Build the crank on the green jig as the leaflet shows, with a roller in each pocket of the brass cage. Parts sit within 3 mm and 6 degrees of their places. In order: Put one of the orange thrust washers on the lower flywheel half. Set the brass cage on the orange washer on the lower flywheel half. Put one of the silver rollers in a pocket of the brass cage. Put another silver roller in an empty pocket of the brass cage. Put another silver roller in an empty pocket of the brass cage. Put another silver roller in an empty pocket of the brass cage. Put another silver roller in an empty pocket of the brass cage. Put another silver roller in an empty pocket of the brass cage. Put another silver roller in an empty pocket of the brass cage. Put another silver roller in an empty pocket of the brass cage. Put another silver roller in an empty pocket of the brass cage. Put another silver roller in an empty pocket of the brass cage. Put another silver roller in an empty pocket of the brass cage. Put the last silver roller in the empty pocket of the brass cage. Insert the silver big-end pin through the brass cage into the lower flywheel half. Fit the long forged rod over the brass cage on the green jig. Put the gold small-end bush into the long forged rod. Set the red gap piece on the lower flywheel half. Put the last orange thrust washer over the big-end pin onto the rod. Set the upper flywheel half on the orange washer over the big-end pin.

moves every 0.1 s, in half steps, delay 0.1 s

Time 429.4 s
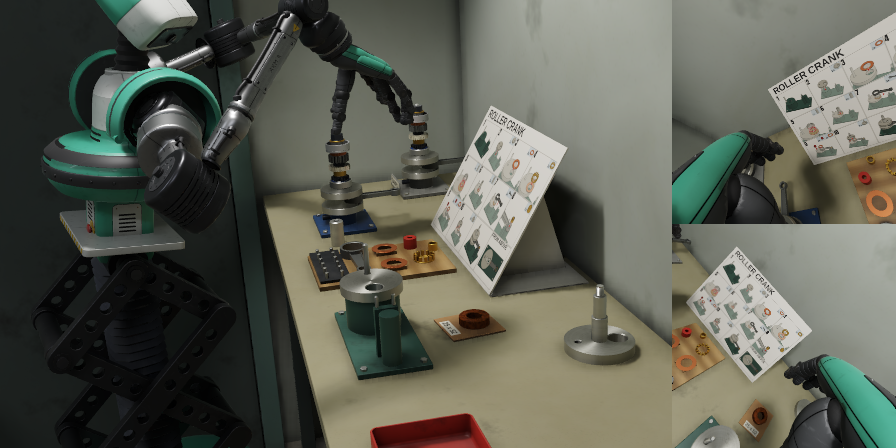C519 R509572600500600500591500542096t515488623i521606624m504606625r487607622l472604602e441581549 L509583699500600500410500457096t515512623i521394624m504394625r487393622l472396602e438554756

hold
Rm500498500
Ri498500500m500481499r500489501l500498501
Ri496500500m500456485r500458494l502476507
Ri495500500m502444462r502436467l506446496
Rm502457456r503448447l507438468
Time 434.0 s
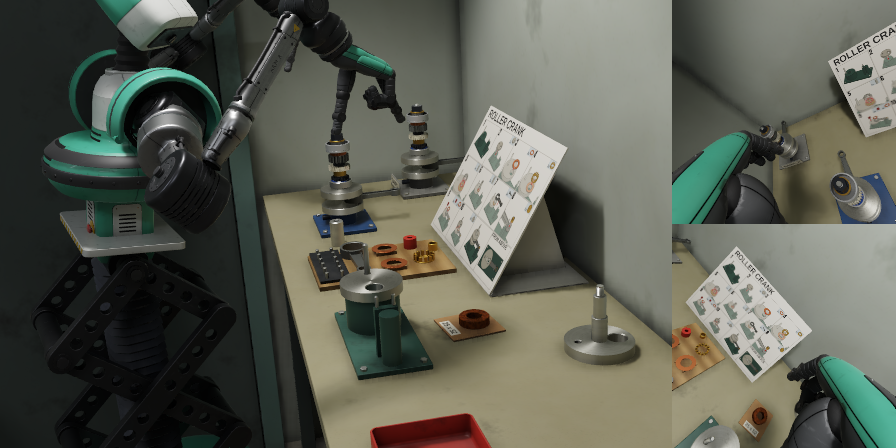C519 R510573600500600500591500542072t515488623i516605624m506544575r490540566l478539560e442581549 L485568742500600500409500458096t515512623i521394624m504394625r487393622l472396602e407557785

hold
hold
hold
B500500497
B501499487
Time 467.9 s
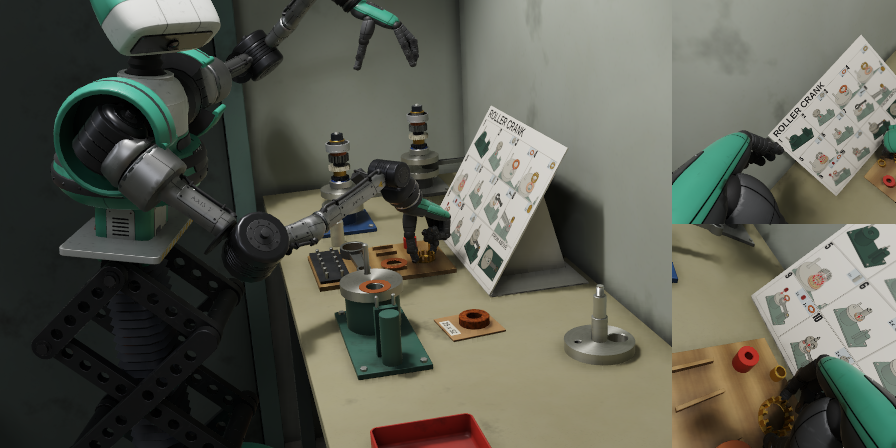C519 R535657665500600500573500568024t515519625i515573626m506544574r490540566l478539560e458619590 L524567720500600500401500511096t515512623i521394624m504394625r487393622l472396602e452565775

Ri501492498m500500497l501500497
R499498498t500509499i501491499m500500497r500500497
R499482498m500500497r500500497l501500497
R498462494m500500497r500500497
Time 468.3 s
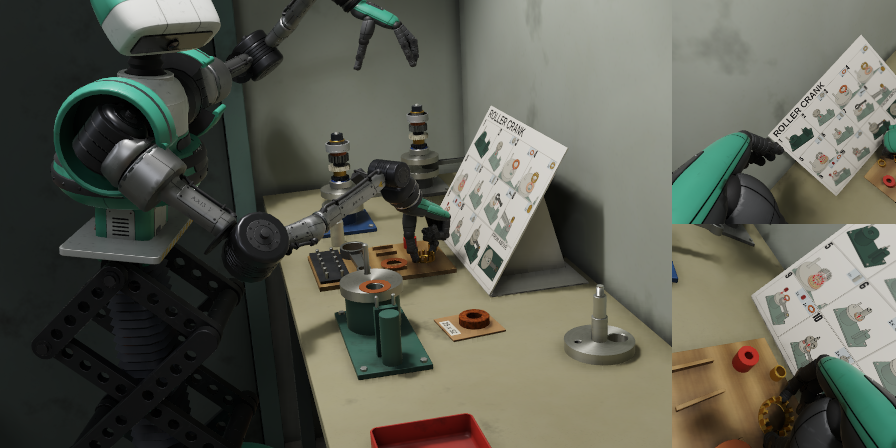C519 R535656665500600500573500568023t515520624i515572626m506544570r490540562l479539556e458619590 L524567719500600500401500511096t515512623i521394624m504394625r487393622l472396602e452565775

R494438482500502500500m500500497r500500497l500500498
R487426467500504500500i501491498m500500497r500500497l500500498
R480420445500504500500
R475424428500506500500m500500497r500501498l500501498
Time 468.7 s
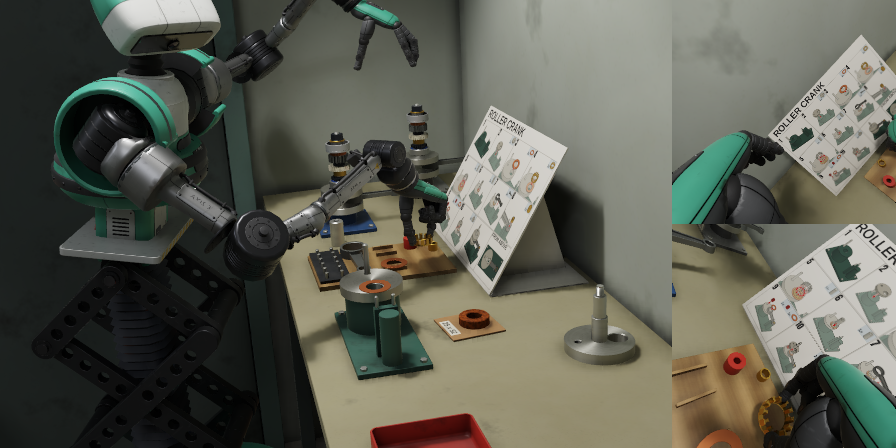C519 R533642659501600500575499567023t515520624i515572626m506544566r491540559l479539554e459617584 L524567720500600500401500511096t515512623i521394624m504394625r487393622l472396602e452565775

R470430417498506501500
R467438412500506503500e481484431
R466444407500504503500m500501498r499501499l500501499
R466452405498504501500
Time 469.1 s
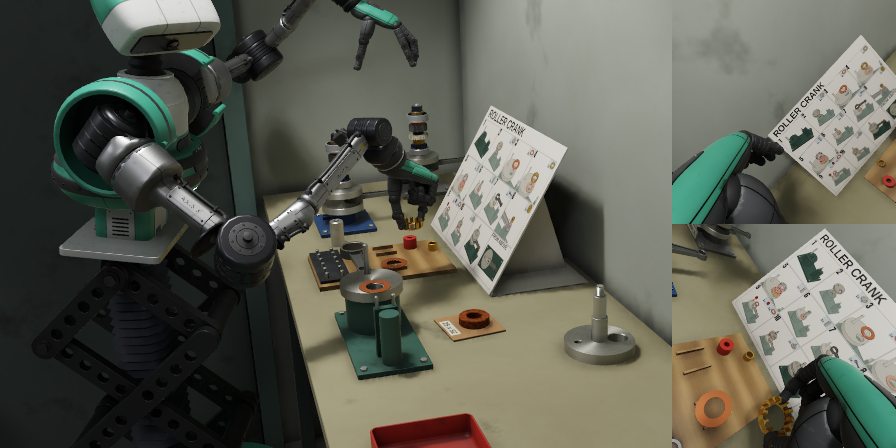C519 R527629642501600500577499563023t515520624i515572625m506544564r490541557l479541552e454614570 L524567720500600500401500511096t515512623i521394624m504394625r487393622l472396602e452565775

R465458400498504501500
R464464399500506503500r500501499l500501499
R463470397500506503500
R462476396500506500500
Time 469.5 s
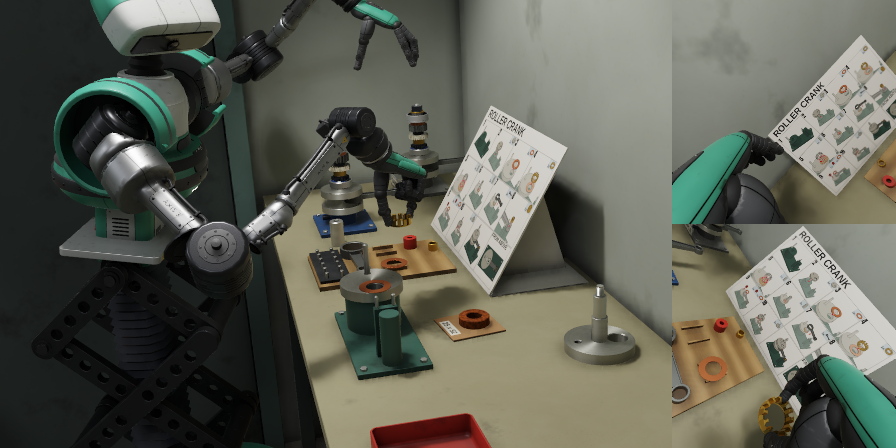C519 R520621622500600500580500560023t515520624i515572625m506545562r490542556l478542551e445612557 L524567719500600500401500511096t515512623i521394624m504394625r487393622l472396602e452565775

R462486393500504500500
R462496393500504503500
R463514394500506503500
R466530402
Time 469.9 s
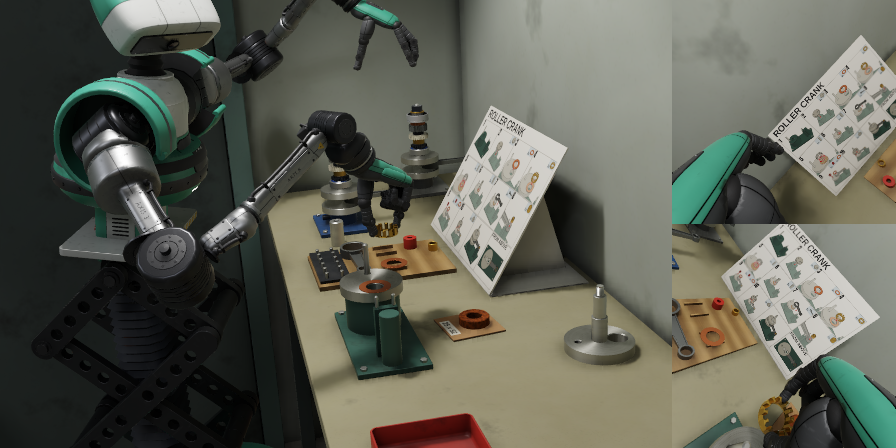C519 R512620600500600500582500557023t515520624i515572625m506545562r490542556l478542551e429608544 L524567719500600500401500511096t515512623i521394624m504394625r487393622l472396602e452565775

R471552421500504500500
R478564443498504501500
R488562469498504501500
R496548485
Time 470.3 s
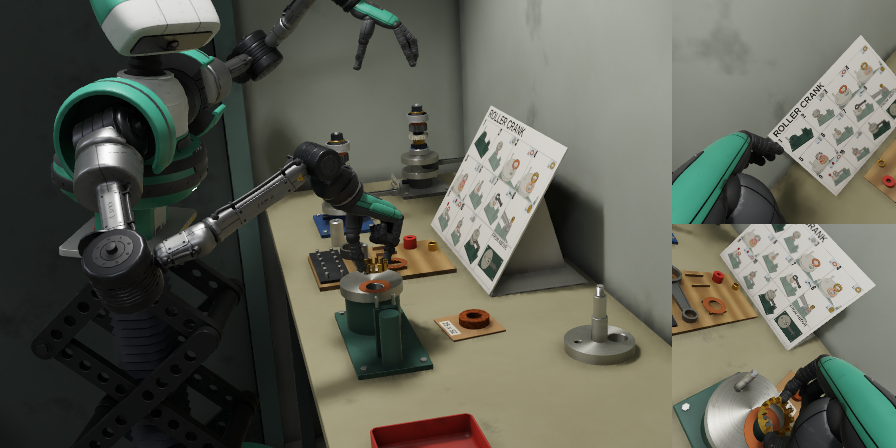C519 R507632588500600500583500555023t515520624i515572625m506545562r490542556l478542551e415605538 L524567719500600500401500511096t515512623i521394624m504394625r487393622l472396602e452565775

R499528496
hold
hold
hold
hold
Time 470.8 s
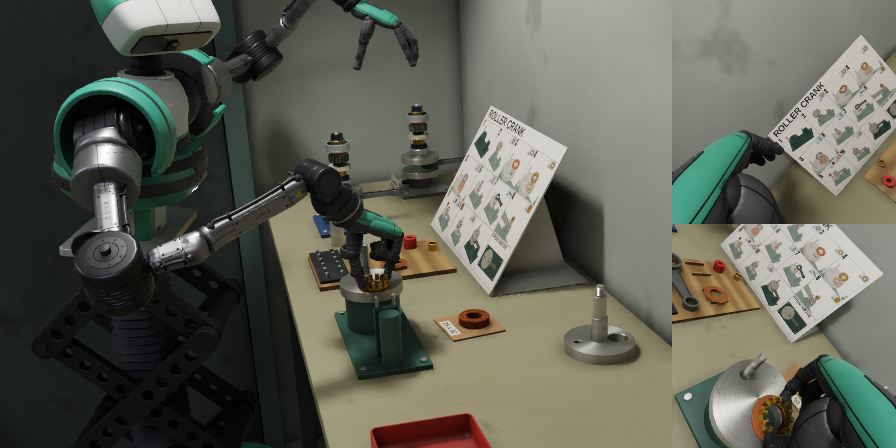C519 R507635587500600499584500555023t515520624i515572625m506545562r490542556l478542551e414606538 L524567719500600500401500511096t515512623i521394624m504394625r487393622l472396602e452565775

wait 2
R498500501502496499500
R498502501503488498500
R500504500502486496500
R500508500
R500510500
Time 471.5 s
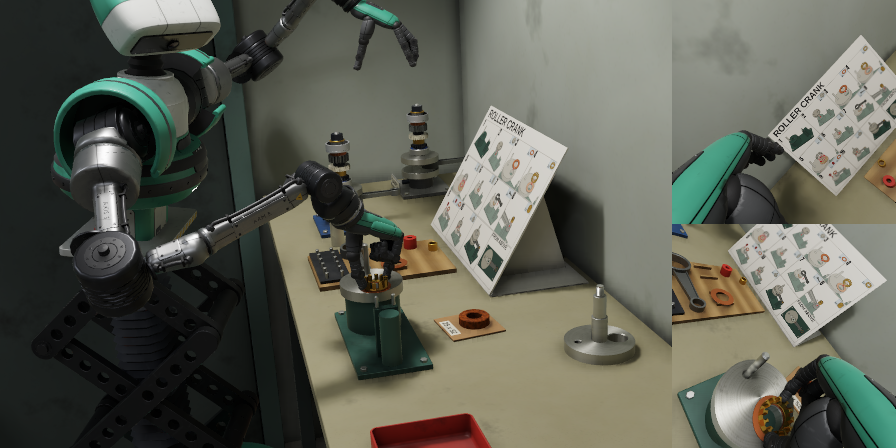C519 R507636588502600501580498560023t515520624i515572625m506545562r490542556l478542551e413606538 L524567719500600500401500511096t515512623i521394624m504394625r487393622l472396602e452565775

R500498500
hold
hold
hold
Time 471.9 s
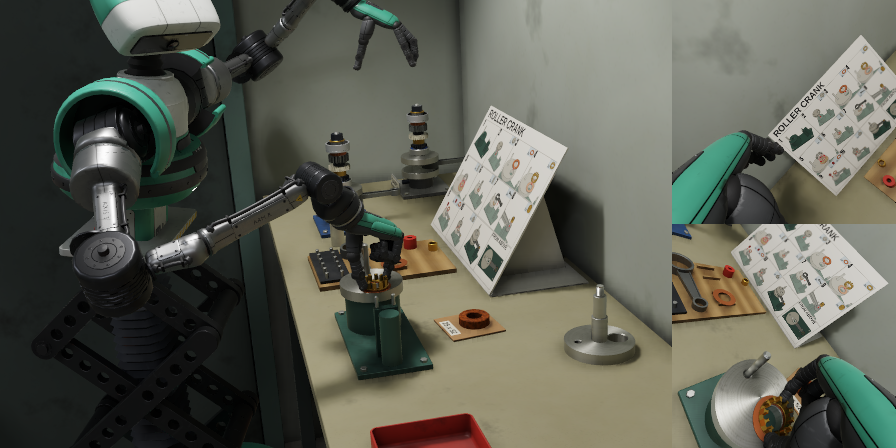C519 R507636588502600501580498561023t515520624i515572625m506545562r490542556l478542551e413606538 L524567719500600500401500511096t515512623i521394624m504394625r487393622l472396602e452565775

hold
hold
Rt501507499i500494499r500501500
Rt500503500i500498500
Rt500499500i500501500r500499500
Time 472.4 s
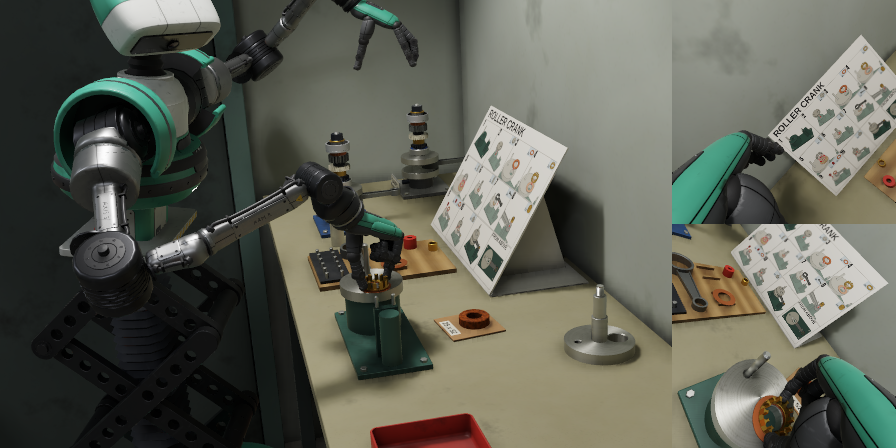C519 R507636588502600501580498561024t515520625i515572625m506545562r490543556l478542551e413606538 L524567719500600500401500511096t515512623i521394624m504394625r487393622l472396602e452565775

Rt500499500r500499500
Rt500498500i500502500
Rt500498500i500502500
Rt500495500i500505500m500500501r500500501l500500501
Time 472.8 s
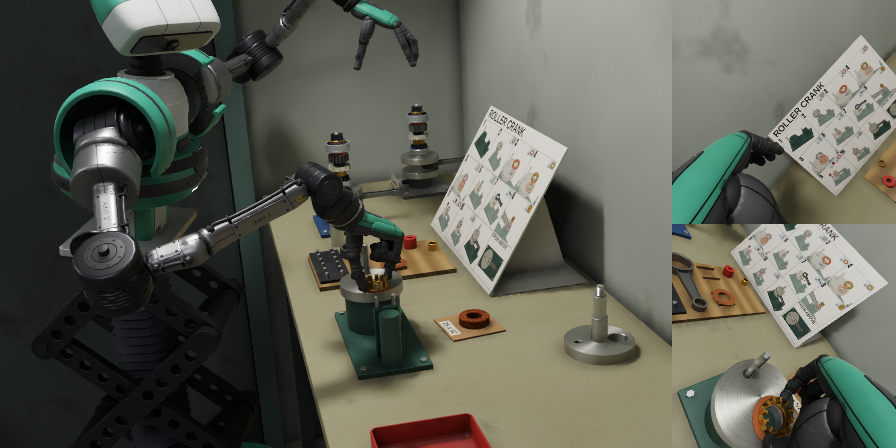C519 R507636588502600501580498561027t515518625i515574626m506545562r490542556l478542551e413606538 L524567719500600500401500511096t515512623i521394624m504394625r487393622l472396602e452565775

Rt500495500i500506500m500499505r500499502l500498504
Rm500499506r500499506l500499503
Rm500500506r500499505l501498505
Rm500500506l500500503
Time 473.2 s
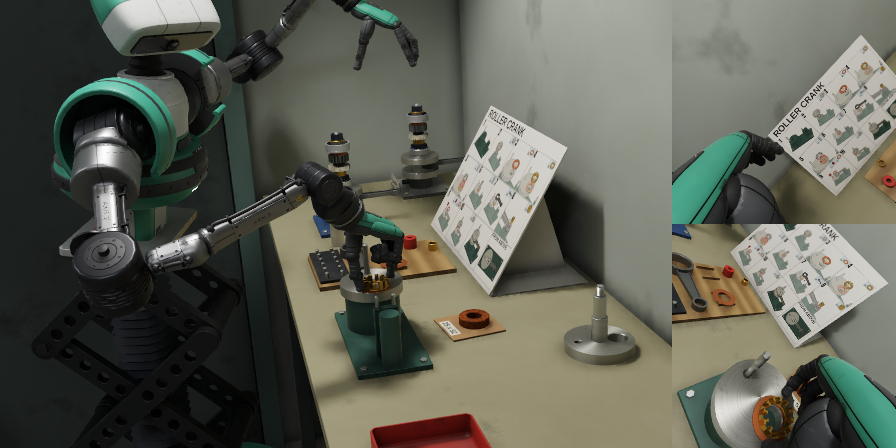C519 R507636588502600501580498561034t515513625i515580626m506544568r490540561l478541555e413606538 L524567719500600500401500511096t515512623i521394624m504394625r487393622l472396602e452565775

Rm500500506r500500502l500500503
Rr500500502l500500502
R498492501
R498486501r500500502
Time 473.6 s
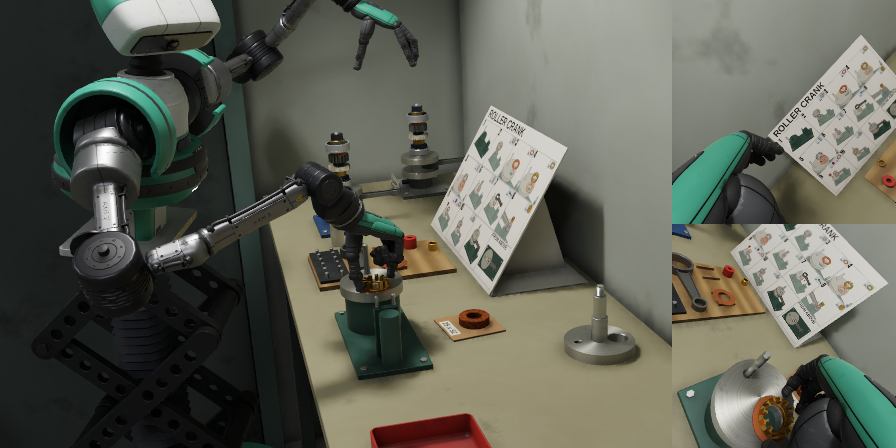C519 R507635588502600501580498561034t515513625i515580626m506544574r490540564l478540558e414606538 L524567719500600500401500511096t515512623i521394624m504394625r487393622l472396602e452565775

R499480498r500500502l501500501
R499480498r500500502
R500486500l500499501
Rl500499501
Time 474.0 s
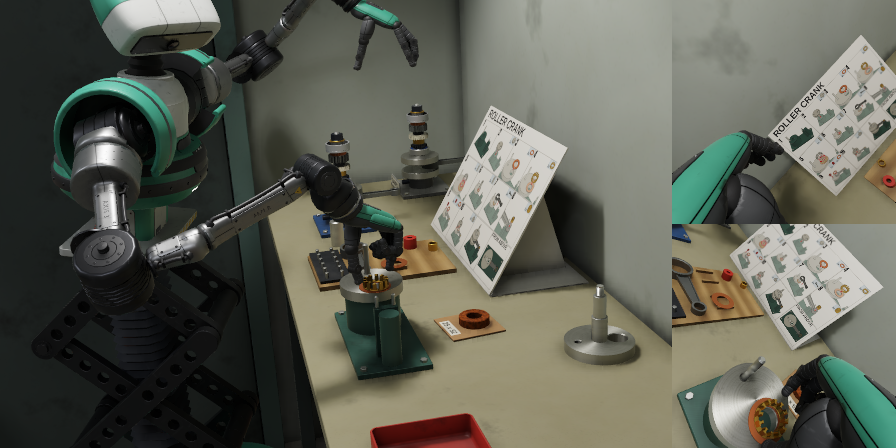C519 R507632587502600501580498561034t515513625i515580626m506544574r490540566l479540559e414605537 L524567719500600500401500511096t515512623i521394624m504394625r487393622l472396602e452565775

hold
hold
R502510499500498503500t500498500i500502500
R503518500498496504500
R503522500t500499500
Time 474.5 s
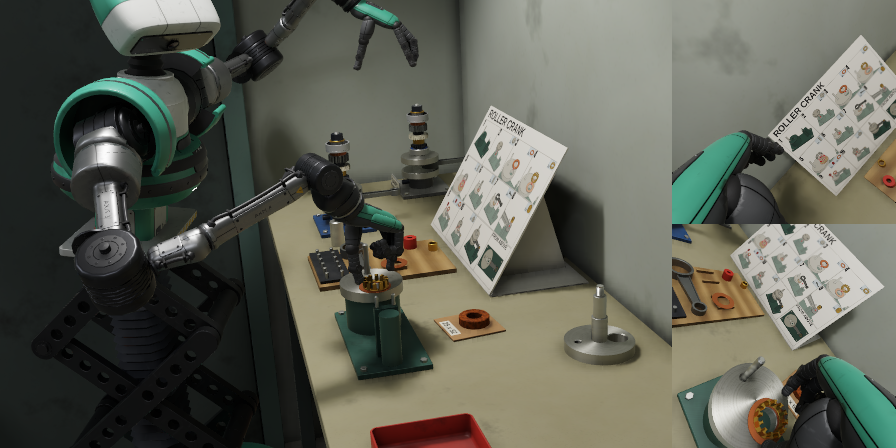C519 R507634588501600500579499562036t515512625i515581626m506544574r490540566l479539560e415606538 L524567719500600500401500511096t515512623i521394624m504394625r487393622l472396602e452565775

R500518500
R499510498
hold
hold
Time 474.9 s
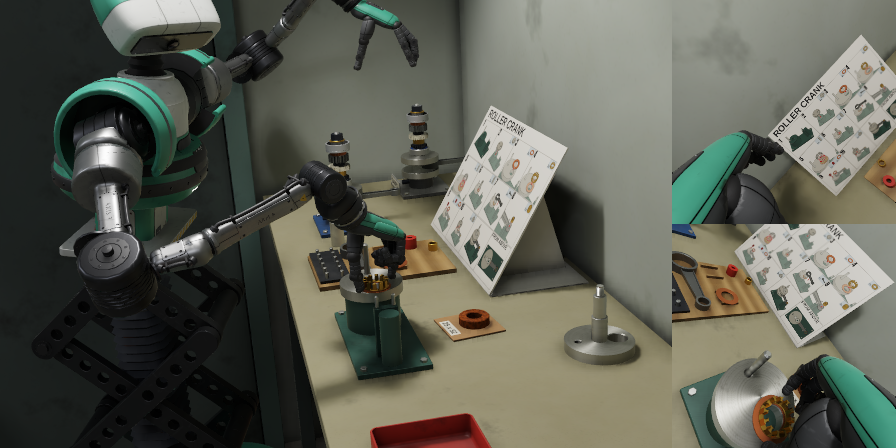C519 R507636587500600500579500562036t515511625i515582626m506544574r490540566l479539560e415606538 L524567719500600500401500511096t515512623i521394624m504394625r487393622l472396602e452565775

hold
Rt500505500i500495500
hold
Ri500495500
Rt500504500i500495500
Rt500504500i500495500
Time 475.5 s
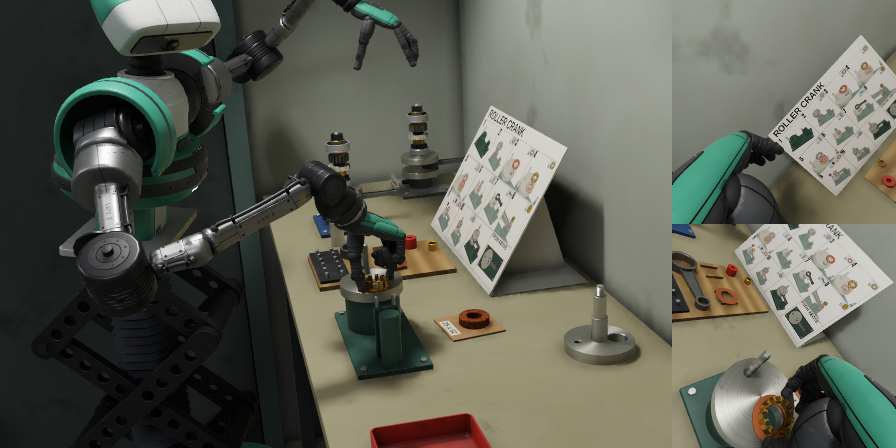C519 R507636587500600500579500562029t515516625i515576626m506544574r490540566l479539560e415606538 L524567719500600500401500511096t515512623i521394624m504394625r487393622l472396602e452565775

Rt500504500i500495500
Rt500505500i500494500
Rt500501500i500498500
Rt500505499i500495499m500500499r500500499l500500499
Rm500500497r500500497l501500497
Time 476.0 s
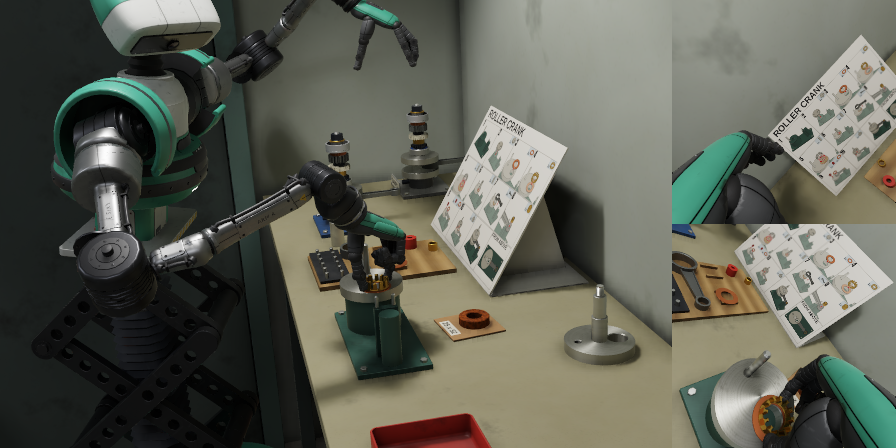C519 R507636587500600500579500562024t515519625i515573626m506544574r490540566l479539559e415606538 L524567719500600500401500511096t515512623i521394624m504394625r487393622l472396602e452565775

Rt501507499i501493499
Rt501507499m500500497r500500497
Rm500500497r500500497l500500498
Ri500493499m500500497
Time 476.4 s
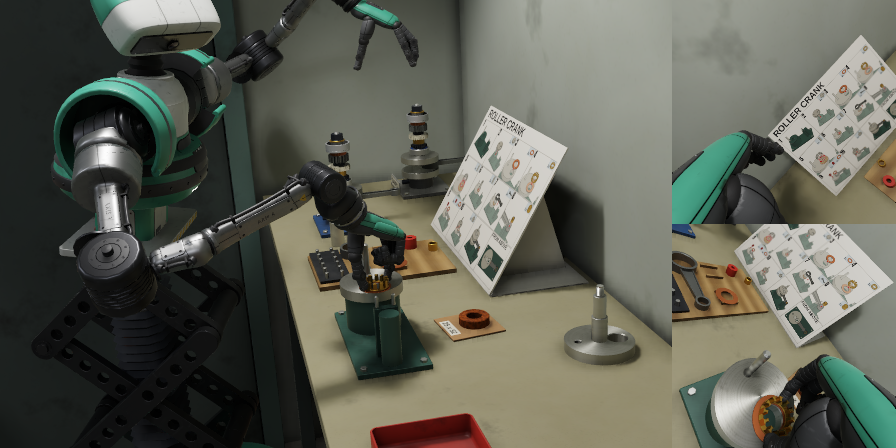C519 R507636587500600500579500562023t515520625i516572626m506544570r490540562l479539556e415606538 L524567719500600500401500511096t515512623i521394624m504394625r487393622l472396602e452565775

R497498500t500507499m500500497r500501498l500501498
hold
hold
R498500501m500500499r499501499l500501499
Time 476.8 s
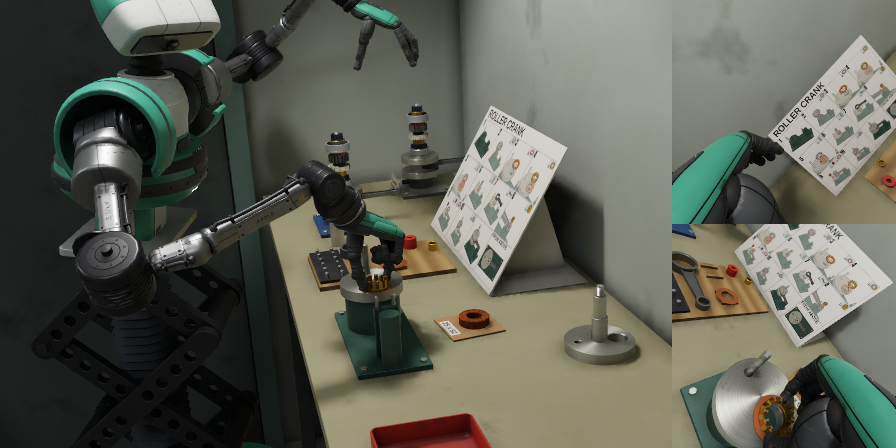C519 R507636588500600500579500562023t515520624i515572626m506544567r490541560l479541554e415606538 L524567719500600500401500511096t515512623i521394624m504394625r487393622l472396602e452565775

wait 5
Rt500506499i501494499
Rt500502500i500498500
Rt500499500i500501500
Rt500499500i500501500
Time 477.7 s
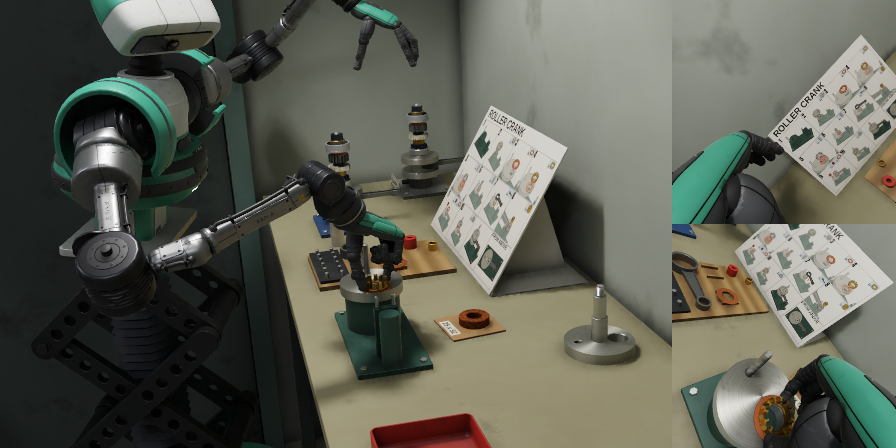C519 R507636588500600500579500562024t515519625i515573626m506544567r490541559l478541554e414606538 L524567719500600500401500511096t515512623i521394624m504394625r487393622l472396602e452565775

Rt500498500i500502500
Rt500498500i500502500
Rt500496500i500505500
Rt500495500i500507500m500500504r500500502l500500502
Rt500497500m500500505r500501503
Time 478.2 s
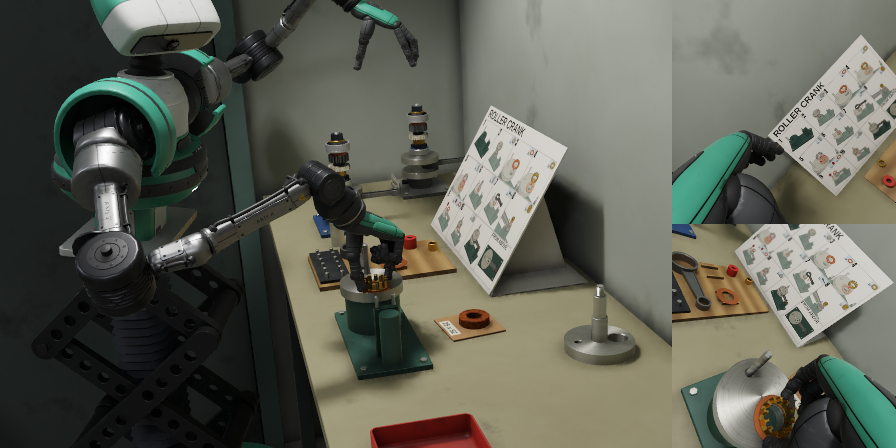C519 R507636588500600500579500562031t514515625i515578626m506544567r490541560l478541554e414606538 L524567719500600500401500511096t515512623i521394624m504394625r487393622l472396602e452565775

Ri500503500m500500506r500500504
Rm500500504r500500502l500500502
Rr500500502
R500498500r500500502l500500502
R500486500m500500501
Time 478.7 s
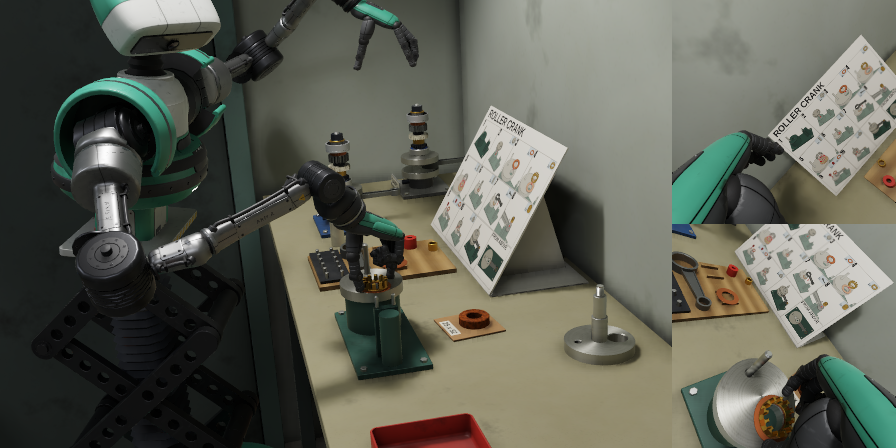C519 R507636588500600500579500562034t514513625i515581626m506544574r490542564l478541557e414606538 L524567719500600500401500511096t515512623i521394624m504394625r487393622l472396602e452565775

R500474500r500499501
R499476498r500499501l501499501
hold
hold
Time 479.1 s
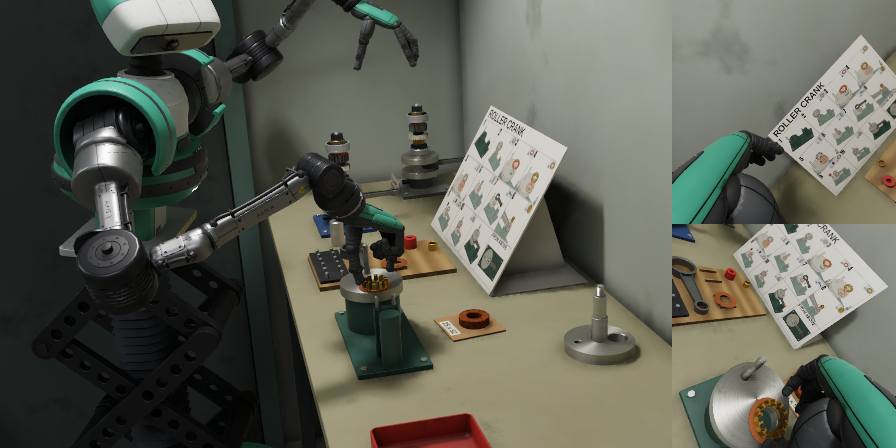C519 R507632587500600500579500562034t514513625i515581626m506544574r490541565l478540558e415605538 L524567719500600500401500511096t515512623i521394624m504394625r487393622l472396602e452565775

hold
R499474506t500505500i500496500l500499501
R497448512500496500500t500510500i500490500
R491434540500490500500t500512500i500487500
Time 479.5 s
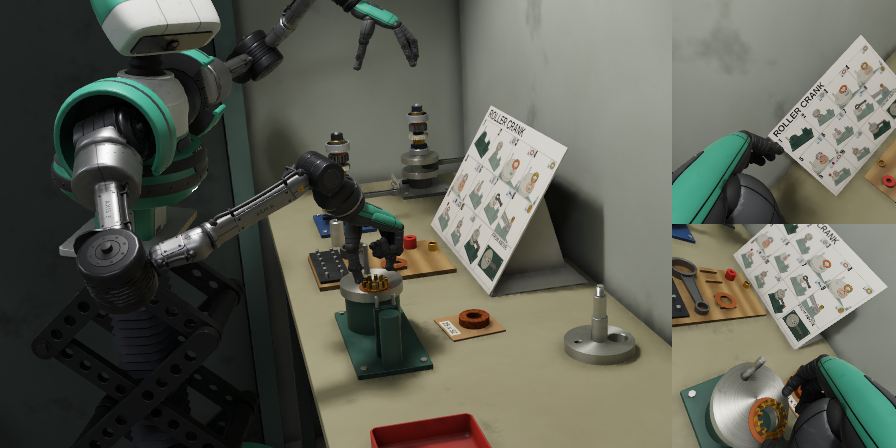C519 R507629588500600500578500562031t514515625i515579626m506544574r490541566l478539559e417604538 L524567719500600500401500511096t515512623i521394624m504394625r487393622l472396602e452565775

R483444569501486502500t501511500i501486500
R477472594502484499500t500510500i500492500
R474504604502482499500t500504500i500493500
R472530608502482499500t500504500
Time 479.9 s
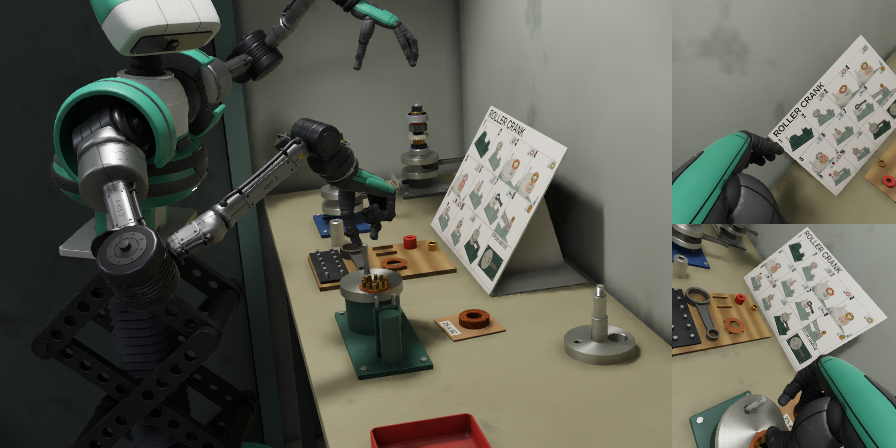C519 R503621603501600500572499569011t515529625i515565626m506544574r490541566l478539560e425607541 L524567719500600500401500511096t515512623i521394624m504394625r487393622l472396602e452565775

R473544605503482500500t501503499i501494499m500500499l501500499
R475554601502484499500i500499499m499500500l501500500
R475560598502484499500t500501500m499500500
R475564595502484499500m500500501
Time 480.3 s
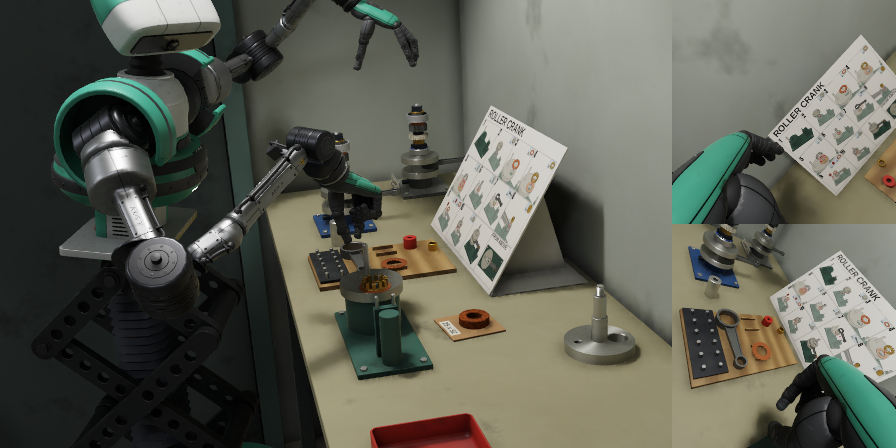C519 R499630624501600501563499578005t515532624i516560625m506544574r490541566l479539559e430615549 L524567719500600500401500511096t515512623i521394624m504394625r487393622l472396602e452565775

R477566591502482499500
R480568584502484499500
R482566575502486499500
R486556554502490499500
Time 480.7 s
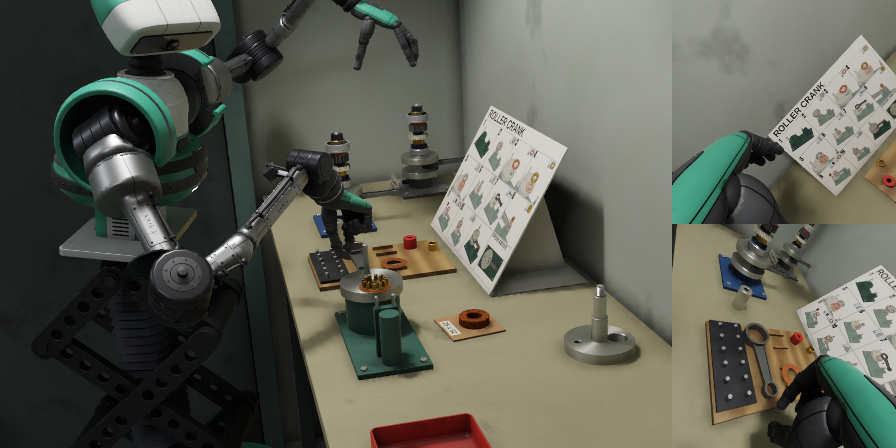C519 R494644642501600502554498584006t515531625i515561625m506544575r490541566l479539560e433623558 L524567719500600500401500511096t515512623i521394624m504394625r487393622l472396602e452565775

R490542533
R494524515
hold
hold
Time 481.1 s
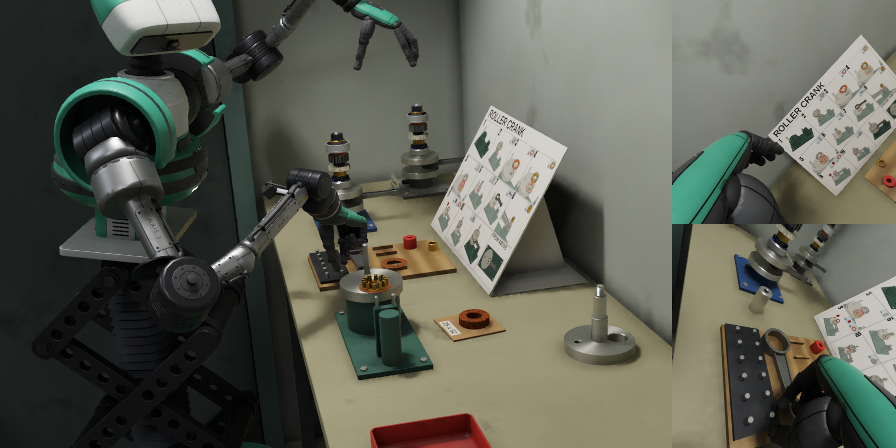C519 R493652648501600502551497586006t515531625i515561625m506544575r490541566l479539560e432626561 L524567719500600500401500511096t515512623i521394624m504394625r487393622l472396602e452565775

R502498499
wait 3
R501500502
R504500505
R502502506
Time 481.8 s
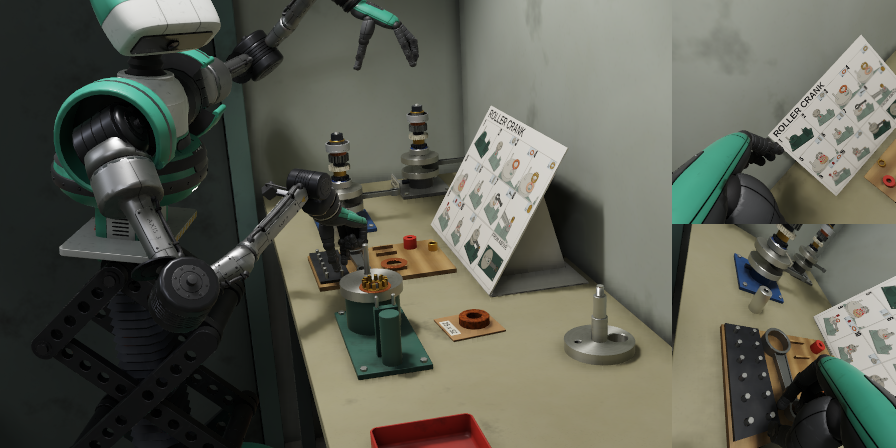C519 R493652648501600502551497586006t515531625i515561625m506544575r490541566l479539560e432626561 L524567719500600500401500511096t515512623i521394624m504394625r487393622l472396602e452565775

R501506504
R498510501
R500512500
R500512500
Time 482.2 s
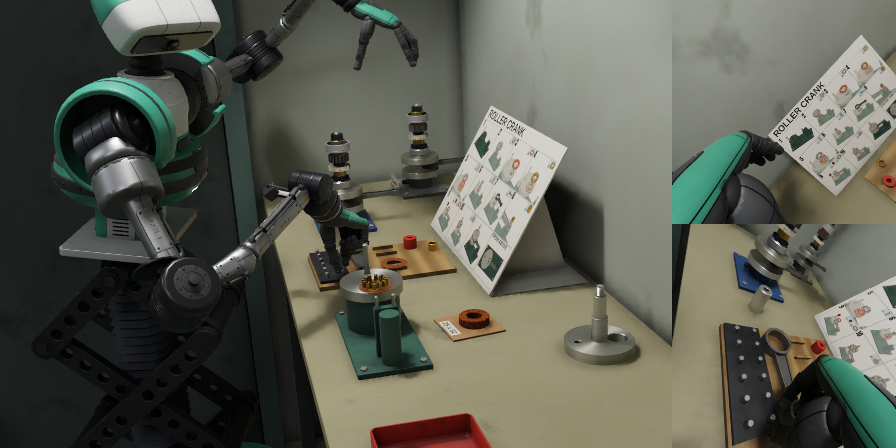C519 R493653649501600502551497586006t515531625i515561625m506544575r490541566l479539560e432626562 L524567720500600500401500511096t515512623i521394624m504394625r487393622l472396602e452565775

R500512500
R500512500
R499512498
R500508500
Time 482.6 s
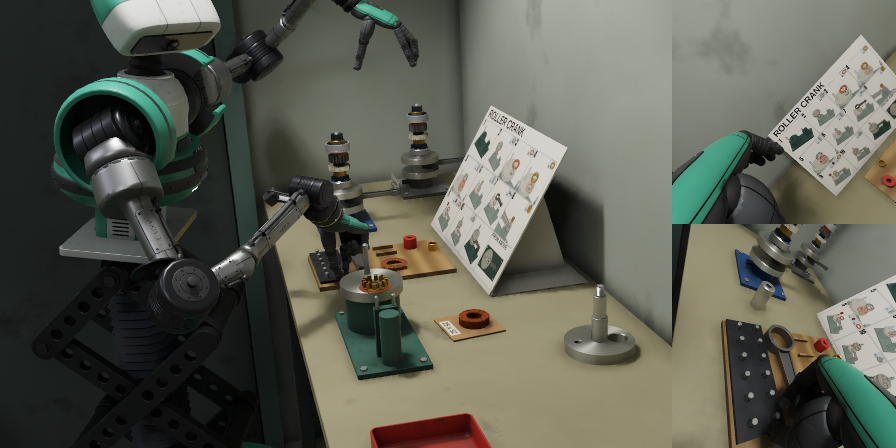C519 R493655649501600502551497586006t515531625i515561625m506544575r490541566l479539560e431627562 L524567719500600500401500511096t515512623i521394624m504394625r487393622l472396602e452565775

R500500500
hold
hold
hold
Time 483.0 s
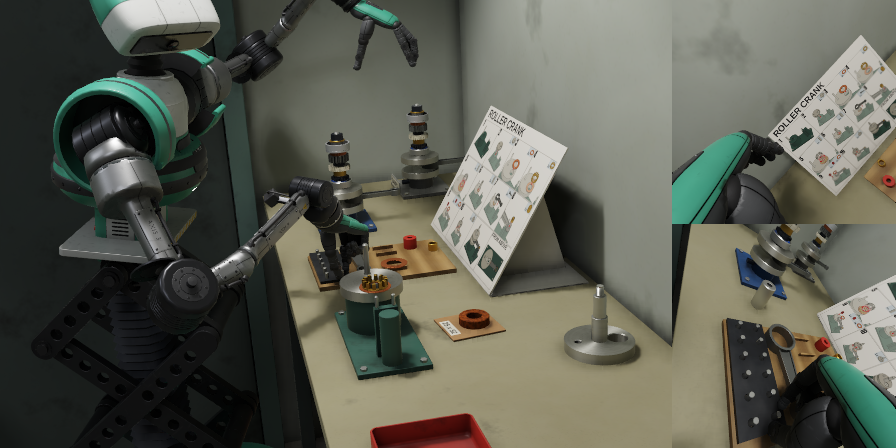C519 R493655649501600502551498586006t515531625i515561625m506544575r490541566l479539560e431627562 L524567719500600500401500511096t515512623i521394624m504394625r487393622l472396602e452565775

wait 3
R500498500
Rt500501499
hold
hold
Rt500499500
hold
R499500498t500503501i501496501
hold
Rt500504500i501495500
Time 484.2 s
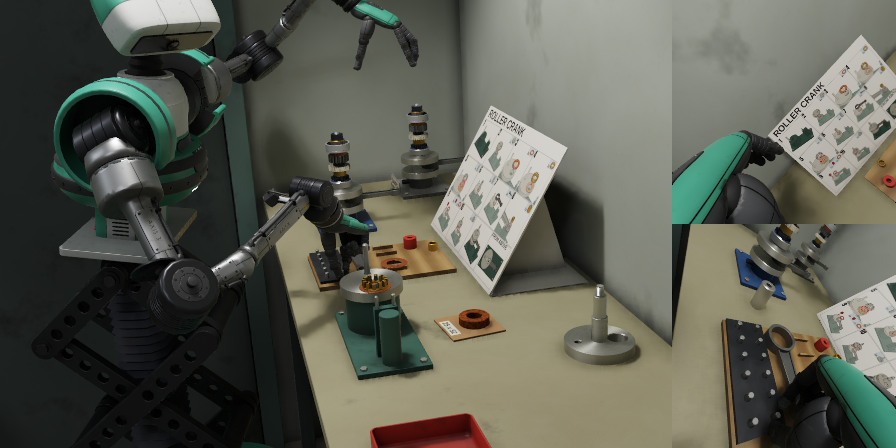C519 R493655649501600502551497586004t515533624i516560626m506544575r490541566l479539560e431627562 L524567719500600500401500511096t515512623i521394624m504394625r487393622l472396602e452565775

Rt500505500i501493500
Rt500505500i501493500
Ri500495500
Rt500503499i500495498m500500499
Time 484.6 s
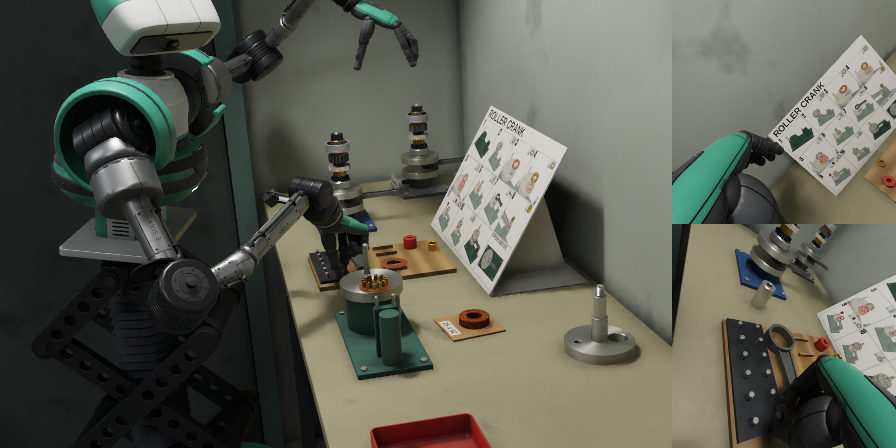C519 R493655649502600502551497586000t515536625i517555627m506544575r490541566l479539560e431627562 L524567719500600500401500511096t515512623i521394624m504394625r487393622l472396602e452565775

Rt501508496i501491496m500500497r500500497l500500498
R500498500t501509496i502490496
R500494500t501511497i502489497m500500497r500500497l501500497
R500490500m500500497r500500497l501501497
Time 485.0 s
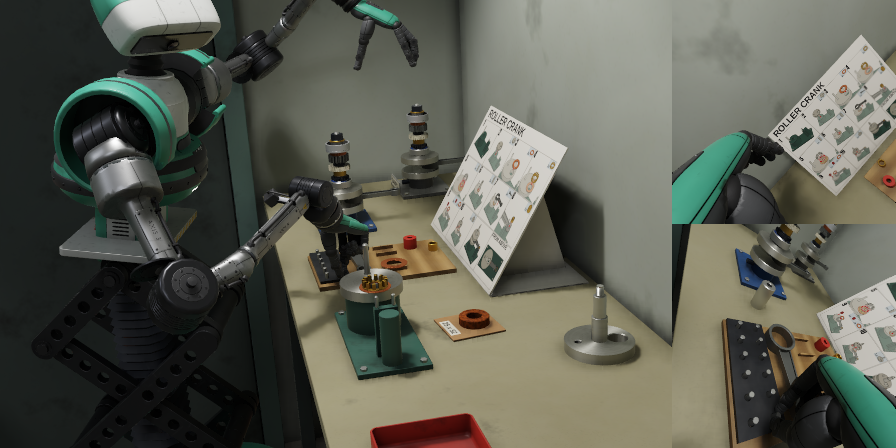C519 R493655649501600502551497586000t515537624i517554626m506544572r490540563l479539558e431627562 L524567720500600500401500511096t515512623i521394624m504394625r487393622l472396602e452565775

R497486500m500500497
R496478495500498500500i501489496m500500497r500500497l500500498
R493470485500494500500m500500497r500500497l500500498
R491464472500486500500
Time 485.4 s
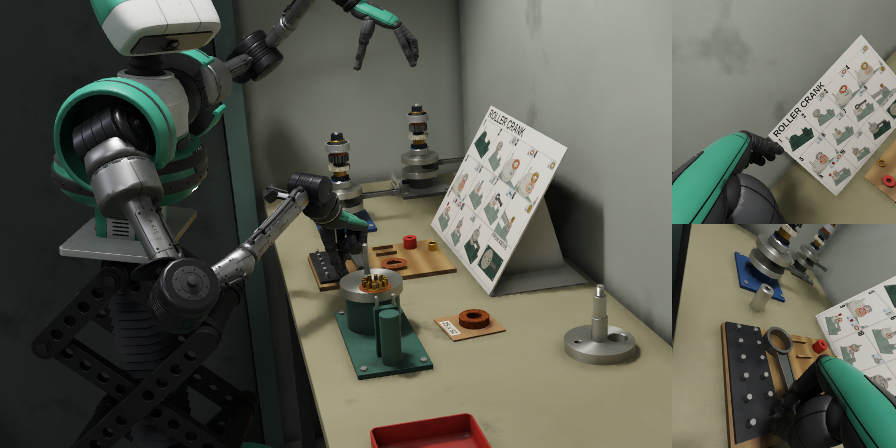C519 R493652648502600502550497586000t515537625i516554626m506544569r490540560l479540555e432625561 L524567720500600500401500511096t515512623i521394624m504394625r487393622l472396602e452565775

R486464460500472500500m500500497r500501497l500501498
R485464451500462500500
R487468447501458502500m500500497l500501498
R491470446501458502500
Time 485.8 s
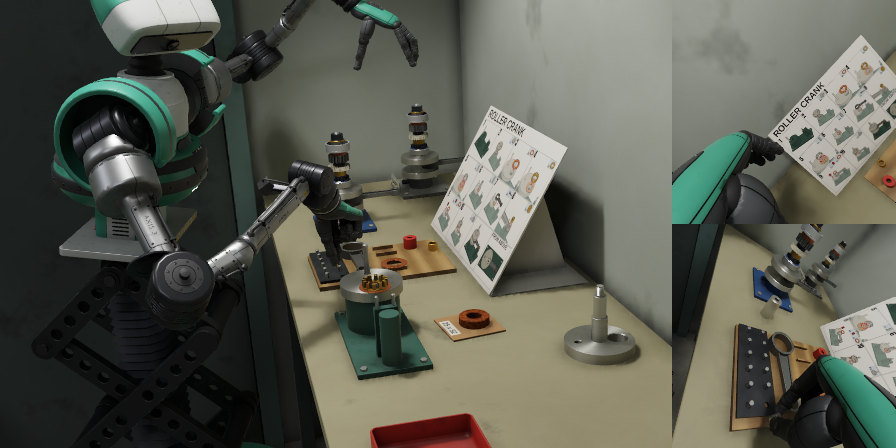C519 R490645640502600503532497595000t515537625i516554626m506544565r490541557l479540552e431619553 L524567719500600500401500511096t515512623i521394624m504394625r487393622l472396602e452565775

R493470445501458502500m500501498r500501499l500501499
R497470444500460500500
R500472444498460501500
R504472444498460501500r499501499
